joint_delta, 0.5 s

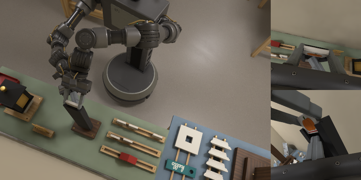R joints 67 9 -50 85 -23 -19 -99, 705 107 357, 59 81 3, 77 -55 -31, 0. L joints 132 1 -118 65 -71 7 -16, 720 113 414, 68 14 -72, 20 -98 1, 57. Torso joints 592. Base. Camera 857 448 1227, -38 -16 -91, -54 84 7

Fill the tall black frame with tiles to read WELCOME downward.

L499500500500500500500511
